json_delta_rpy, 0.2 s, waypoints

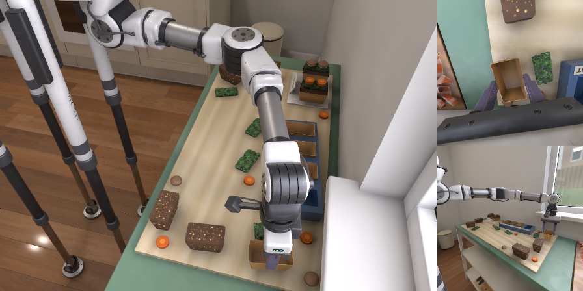R 641 -493 876, 0 0 -100, 3 100 0, 52. Base. Camera 547 -846 1545, -3 70 -71, 100 4 0

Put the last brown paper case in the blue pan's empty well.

{"arm": {"position": {"x": 30.2, "y": 60.3, "z": 45.4}, "rotation": {"roll": 0.3, "pitch": 0.4, "yaw": 0.1}, "grip": 0.46}, "base": {"forward": 0.3, "left": -0.5, "turn_left": 0.0}}
